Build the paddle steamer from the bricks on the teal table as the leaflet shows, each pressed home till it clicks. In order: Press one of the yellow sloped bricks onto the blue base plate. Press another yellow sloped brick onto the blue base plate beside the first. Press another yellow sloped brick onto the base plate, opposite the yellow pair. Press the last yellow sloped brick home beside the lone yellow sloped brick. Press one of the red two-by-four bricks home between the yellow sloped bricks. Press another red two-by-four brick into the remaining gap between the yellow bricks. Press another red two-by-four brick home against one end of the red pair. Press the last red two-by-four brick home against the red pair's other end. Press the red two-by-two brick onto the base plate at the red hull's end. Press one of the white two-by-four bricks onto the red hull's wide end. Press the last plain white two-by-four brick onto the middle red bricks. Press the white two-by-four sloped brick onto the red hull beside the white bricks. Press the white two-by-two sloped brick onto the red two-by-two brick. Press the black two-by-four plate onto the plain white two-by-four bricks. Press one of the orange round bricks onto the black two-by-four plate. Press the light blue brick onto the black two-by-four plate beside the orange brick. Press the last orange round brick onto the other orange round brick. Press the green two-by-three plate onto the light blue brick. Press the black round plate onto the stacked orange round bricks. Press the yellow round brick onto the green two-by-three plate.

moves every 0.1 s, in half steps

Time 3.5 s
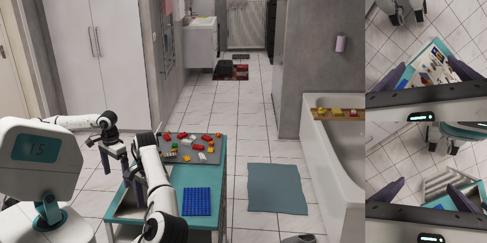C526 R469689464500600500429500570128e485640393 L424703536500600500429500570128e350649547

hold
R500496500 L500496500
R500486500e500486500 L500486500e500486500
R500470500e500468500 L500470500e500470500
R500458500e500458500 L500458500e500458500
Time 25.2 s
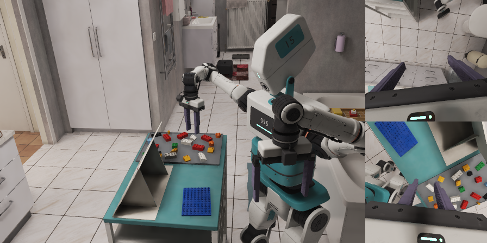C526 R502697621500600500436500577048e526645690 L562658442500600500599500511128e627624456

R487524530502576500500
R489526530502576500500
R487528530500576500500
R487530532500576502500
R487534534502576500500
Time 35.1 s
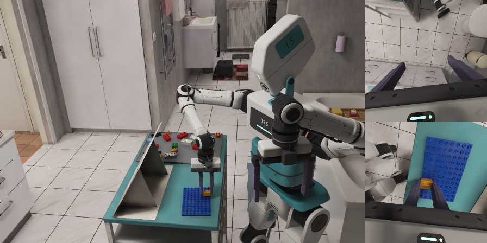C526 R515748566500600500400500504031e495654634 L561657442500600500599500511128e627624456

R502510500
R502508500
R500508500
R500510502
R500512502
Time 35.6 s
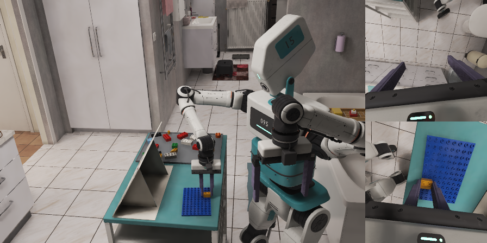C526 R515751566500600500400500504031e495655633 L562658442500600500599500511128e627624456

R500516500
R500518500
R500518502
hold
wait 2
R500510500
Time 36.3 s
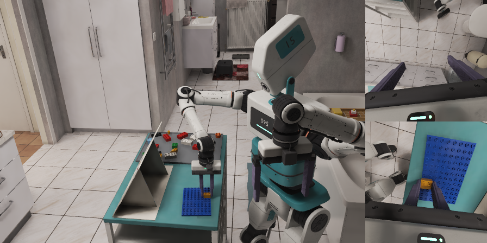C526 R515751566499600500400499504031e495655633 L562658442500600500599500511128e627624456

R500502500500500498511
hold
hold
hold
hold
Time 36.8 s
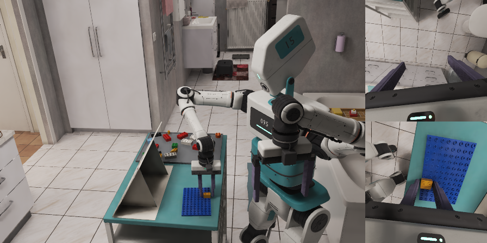C526 R515752566500600500400500504042e495656633 L562658442500600500599500511128e627624456

hold
R500498502
R500488504
R500478508
R497472522500502500500
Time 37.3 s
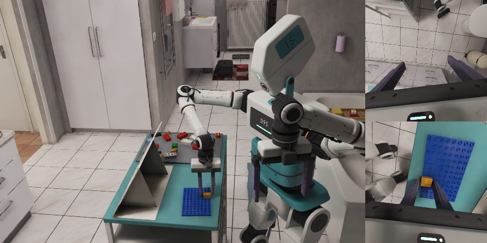C526 R515748568500600500400500504042e495654634 L561658442500600500599500511128e627624456

R495470538500504500506
R494472560500504500500
R493476580500506500500
R493484594502510500500e526490601
R490490604502512500500e538498609
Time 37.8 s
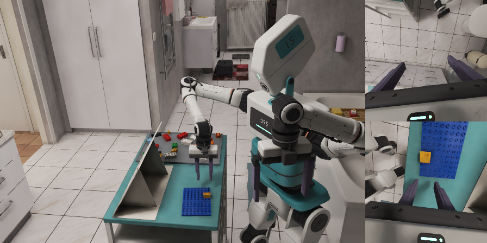C526 R513742588500600500401500511048e500651655 L561657442500600500599500511128e627624456

R490494606502512500500e550512620
R490496608502512500500e564522620
R492498608502512500500e578530617
R496498608502512500500e592540611
R500498608502514500500
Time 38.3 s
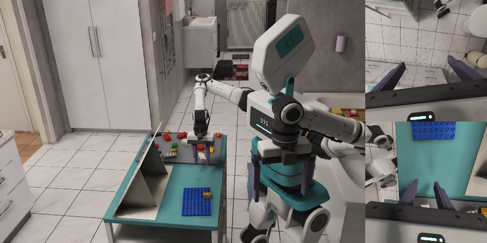C526 R512741617500600499403500523048e520658688 L561657442500600500599500511128e627624456

R502498608502514500500
R506498606502512500500
R514498607502512500500e634568551
R524498605504512500500e641568537
R532498601504512498500e639560521
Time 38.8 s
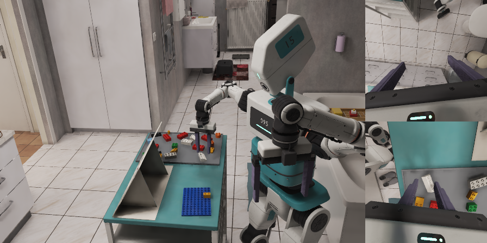C526 R516740646499600499406500534048e557676706 L561658442500600500599500511128e627624456

R539498591502510498500
R541502582502508500500e618512496
R536508565504506500500e592488495
R526512547
R515516529502502498500
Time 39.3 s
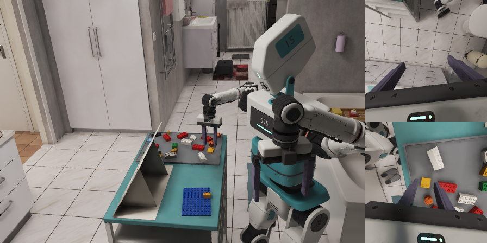C526 R526742663500600499408500539048e587680705 L562658442500600500599500511128e627624456

R505516514
R502508506
hold
R500500500
hold
R500502500
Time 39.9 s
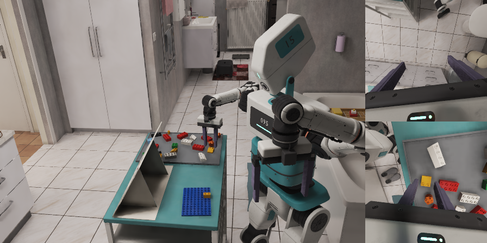C526 R526744664500600500408500540048e589680705 L561658442500600500599500511128e627624456

R500512500500502502500
R500524500
R500530500
R500530500500500500460e500502500
R500520500500500500460e496506498
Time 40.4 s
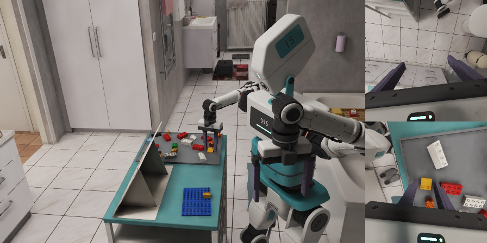C526 R526750664500600500409500541048e589680705 L561658442500600500599500511128e627624456

R500508500500500500460
R500502500500500500460
R500500500500500500490
R500500500500500500490
R500500500500500500490
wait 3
R498490498
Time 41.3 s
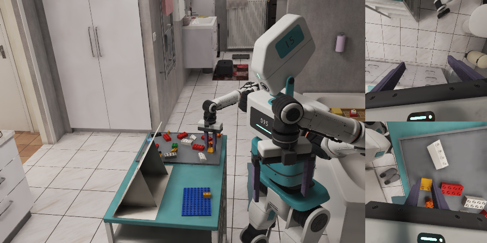C526 R526751664500600500409500541031e589680705 L561658442500600500599500511128e627624456

R498478496
R493468486
R485462471500498500500
R472466451500496500500e422500509
R462476433500494500500e392492508
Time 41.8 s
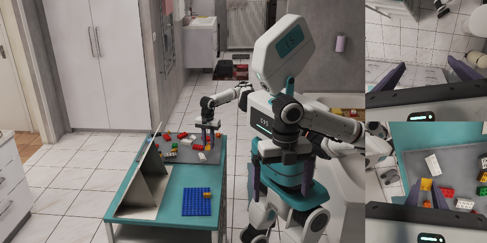C526 R522742658499600500408499539031e579679707 L562658442500600500599500511128e627624456

R459486416500492498500e368478503
R459492406498490500500
R468494401498490500500
R478496397498488500500
R484496395498488502500
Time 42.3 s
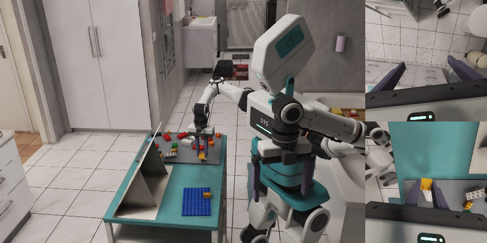C526 R513740630500600501404500529031e540668702 L561658442500600500599500511128e627624456

R490498396498488500500
R496498394498488500500
R500498392496488500500e402450400
R502498394496488500500
R504498394498488500500
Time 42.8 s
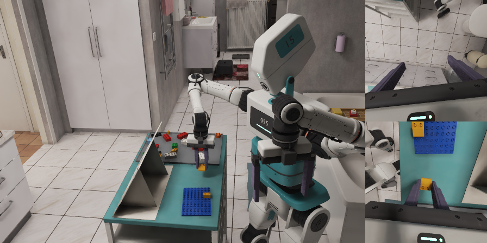C526 R512739601500600501402500519031e510654676 L562658442500600500599500511128e627624456

R506500394498488500500
R506498392496488500500e454482390
R508500394496488500500e466484389
R510502396498490500500
R509504406498492500500
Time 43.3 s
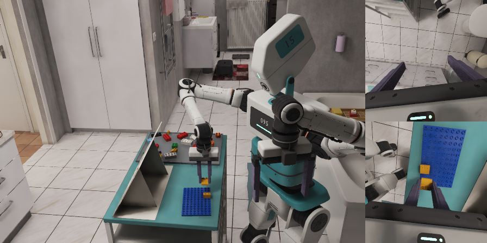C526 R514739573500600501400500508031e497649644 L562658442500600500599500511128e627624456

R505506420498492500500
R504508438
R504510454498496500500
R501510470
R501510482
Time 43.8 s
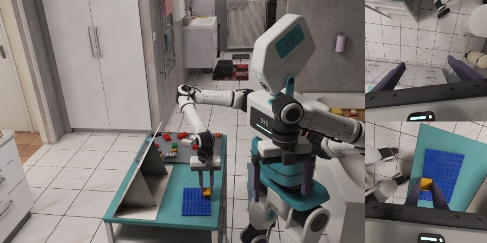C526 R515742559500600500400500505031e496652628 L561658442500600500599500511128e627624456

R500510490
R500508496
hold
hold
hold
R500506500
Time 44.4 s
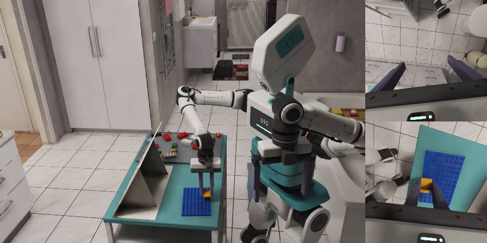C526 R515743558500600500400500504031e496652627 L561658442500600500599500511128e627624456

R500514500
R500520502
R500520502
R500518500
R500516500
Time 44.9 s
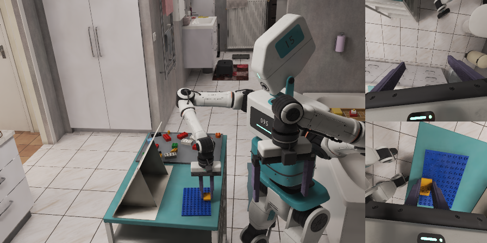C526 R515748558500600500400500504031e495655626 L561658442500600500599500511128e627624456

R500512502
R498510502
R498508500
R500510500
R500512500
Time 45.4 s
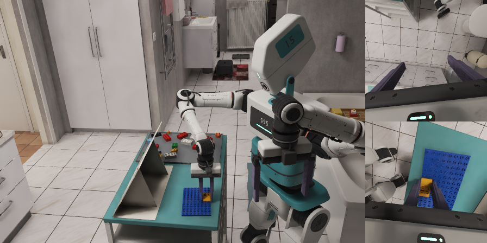C526 R515750559500600500400500504031e495656626 L562657442500600500599500511128e627624456

R500518500
R500522500
R500526500
R500528500
hold
hold
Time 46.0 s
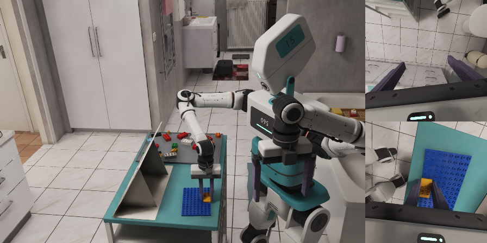C526 R515751558500600500400500504031e495657626 L562658442500600500599500511128e627624456

hold
R500510500
R500502500500500500511e502492494
Re502490494
hold
hold
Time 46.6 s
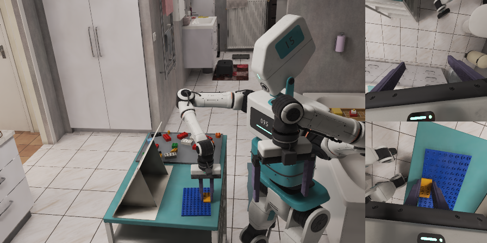C526 R515751558500600500400500504031e495656626 L562658442500600500599500511128e627624456

hold
hold
R500496500
R500488502
R498480508500502500500
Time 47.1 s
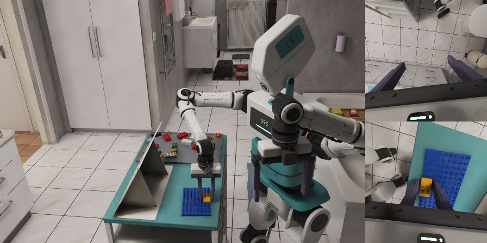C526 R515750559500600500400500505042e495655626 L561657442500600500599500511128e627624456

R497472524500508500500
R497468540500514500496
R494472560500520500500
R493478580500528500500
R491486594502538500500
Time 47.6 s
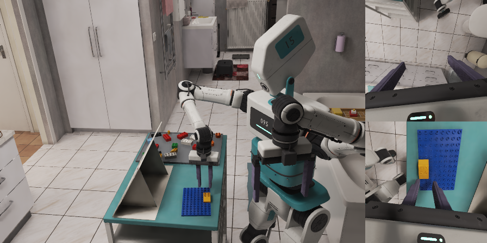C526 R513743572500600499402500520038e496651642 L561658442500600500599500511128e627624456

R490492600502544500500
R490496604502548500500
R490496606502550500500
R490498604502552500500e554512610
R488498604502556498500
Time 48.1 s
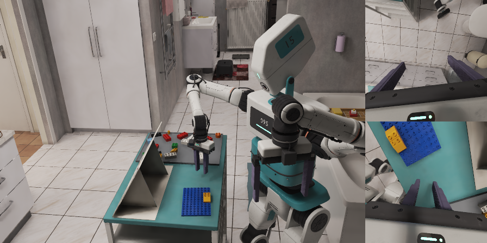C526 R511741600500600500421500562038e508654673 L561657442500600500599500511128e627624456

R484498601502558500500
R482498603502558500500
R478498603502558500500
R472498601502558500500
R466498599502556500500
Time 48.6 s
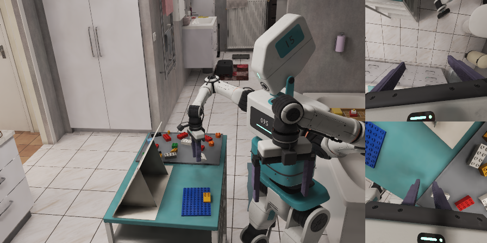C526 R506741628500600499466501594038e533665698 L562658442500600500599500511128e627624456

R460498599502556500500e579540537
R453498594502554500500e561536524
R443498590502552500500
R433498582504550500500
R425498573504546500500
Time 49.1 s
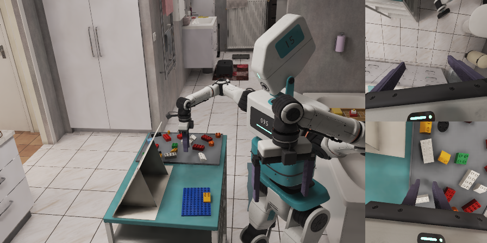C526 R491740655500600499520501598038e548672704 L562657442500600500599500511128e627624456

R424500561502540500500
R428504553502534500500
R438508542502524502500
R455512530502516502500
R473514519502510502500
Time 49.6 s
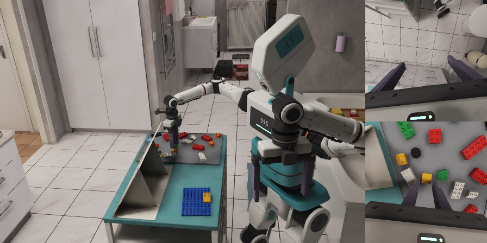C526 R475742667501600500544500590038e541668702 L561658442500600500599500511128e627624456

R486512509
R494508502
hold
R500500500
hold
R500502500
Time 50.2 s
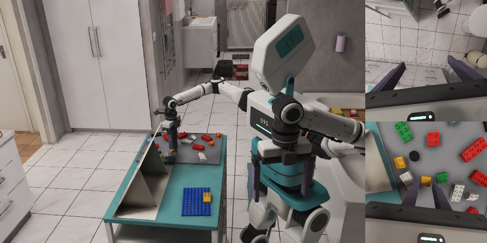C526 R474744667500600500545500589038e540668702 L561658442500600500599500511128e627624456

R500512500500498500500
R500524500500496500500
R500530500
R500530500500498500463
R500520500
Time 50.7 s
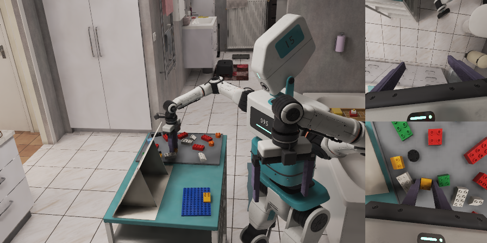C526 R474750668500600500543500590038e539668701 L561658442500600500599500511128e627624456

hold
R500502500
hold
hold
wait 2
R500490500
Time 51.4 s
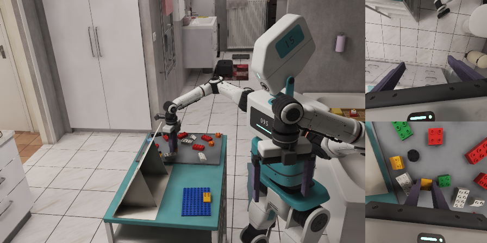C526 R474751668500600500543500590031e539668701 L561658442500600500599500511128e627624456

R502478498
R504462496
R510452492500496500500
R533458477500488500500
R556470460500478498500e526516509
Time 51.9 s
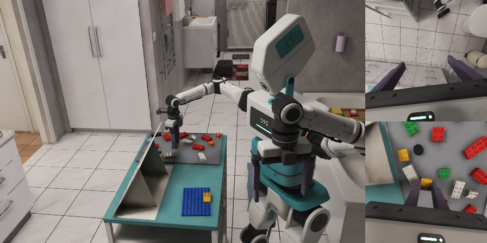C526 R479740664499600500537500593031e543669703 L561658442500600500599500511128e627624456

R570486449500468498500
R576498443500462498500
R576504435500458498500
R569504428498454498500
R557504418498450498500
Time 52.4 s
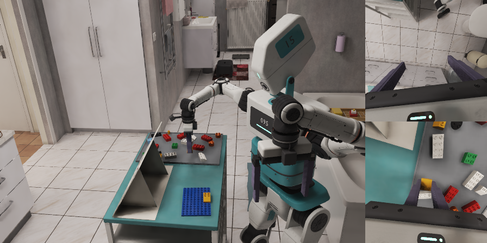C526 R498740646499600501499499600031e547670704 L562658442500600500599500511128e627624456

R543504410498448498500
R528506403498446498500
R516506401498446498500
R508504400498444500500
R500504400498444500500e407456423
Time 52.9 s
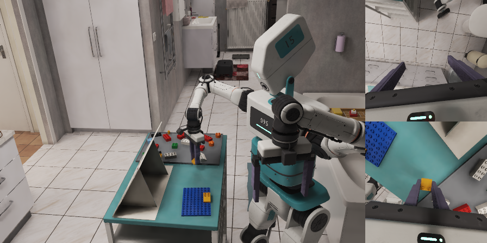C526 R504741619500600501449499586031e525662693 L561658442500600500599500511128e627624456

R492504400498444500500
R484502399498446500500
R482504399498446500500
R478504399498448500500
R476504401498450500500
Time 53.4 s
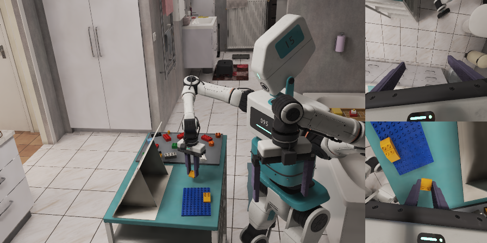C526 R500742595500600501416500554031e504654666 L561658442500600500599500511128e627624456

R474504401498452500500e462492401
R474504403498454500500e470496401
R475504405498458502500e477502405
R477502411498464502500e485506415
R481504423498472500500e491510428
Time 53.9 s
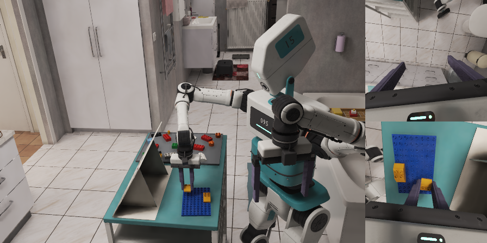C526 R493743567500600501401500513031e496653640 L561658442500600500599500511128e627624456

R484508441498480500500e496506448
R487514462498488502500e497510462
R493518480498494502500
R498518494
R500514502
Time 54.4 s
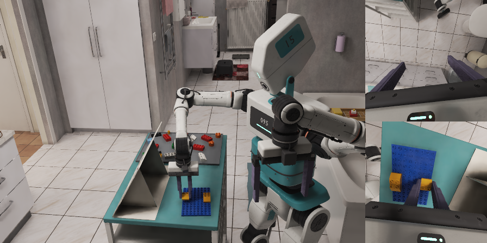C526 R491747559500600500400500504031e495656631 L561658442500600500599500511128e627624456

R500508502
hold
hold
hold
R500504498
R500508498
